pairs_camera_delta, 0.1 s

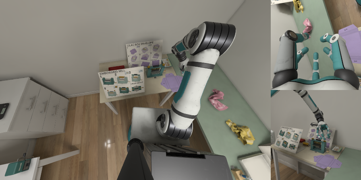R 473 -149 789, 62 65 44, -5 -53 85, 58, tips 0 -44 147, 31 -10 147, 19 27 147, -19 27 147, -31 -10 147. Base. Camera 921, 0 -44 -90

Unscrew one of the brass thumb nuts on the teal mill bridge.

position x=-15 y=-11 z=+21 rotation rx=+12.4 ry=+7.6 rz=+11.9 grip=-12 thumb thumb_x=+0 thumb_y=+11 thumb_z=-1 index index_x=-5 index_y=+1 index_z=-1 middle middle_x=-3 middle_y=-4 middle_z=-1 ring ring_x=+3 ring_y=-4 ring_z=-1 little little_x=+5 little_y=+1 little_z=-1
